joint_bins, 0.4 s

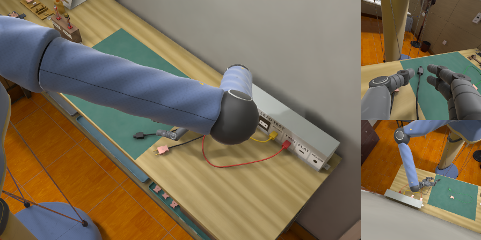R joints -53 71 18 90 -76 46 46, 245 -597 93, -3 88 -48, 94 19 28, 29, tips 0 -27 177, 15 24 178, -15 26 178. Torso joints 894. Base. Camera -529 -654 1261, 56 -1 -83, -2 -100 0

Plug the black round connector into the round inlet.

161 153 63 136 164 135 138 49 128 128 128 128 128 128 128 128 128 128 128 128 128
